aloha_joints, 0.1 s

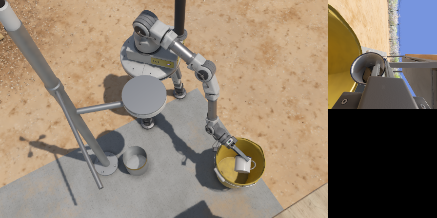R joints -74 104 -25 59 16 -59 -60, 396 636 384, 48 87 -15, 23 4 97, 13. Torso joints 11. Camera 958 376 1936, -42 -14 -90, -27 96 -2
[-1.291, 1.813, -0.445, 1.031, 0.276, -1.034, -1.047, 0.16, 0.011]

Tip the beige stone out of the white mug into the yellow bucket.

[-1.323, 1.858, -0.476, 0.994, 0.364, -1.039, -1.225, 0.00, 0.011]
